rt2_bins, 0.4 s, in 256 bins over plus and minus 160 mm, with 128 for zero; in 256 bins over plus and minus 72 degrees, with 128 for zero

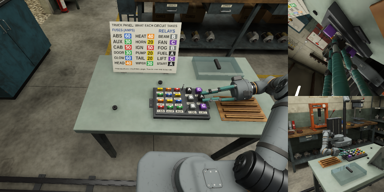R 446 -132 75, 0 96 -29, -2 -29 -96, 32. Base. Head 2 54. Camera 13 171 647, 59 2 -81, 3 -100 0

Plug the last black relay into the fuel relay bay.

0 128 128 118 128 128 128 209 128 128 128 128 128
